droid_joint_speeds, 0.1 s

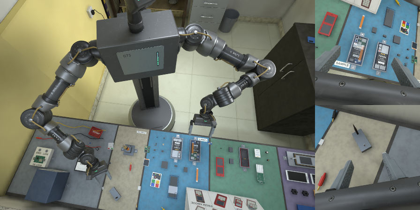R joints 63 53 -101 90 -12 -25 -87, 619 -347 79, 65 17 -74, 26 -97 0, 63. L joints 65 60 -85 134 -50 -48 -52, 475 259 210, 60 -23 -77, -26 -96 9, 110. Torso joints 857. Base. Camera 644 2 1113, -40 5 -91, 17 98 -3

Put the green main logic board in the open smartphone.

[0.00, 0.00, 0.00, 0.00, -0.01, 0.00, 0.00, 0.43, 0.09, -0.43, -0.60, -0.10, 0.25, -0.47, -0.01, 0.00, -0.001, 0.000, 0.000, 0.00]
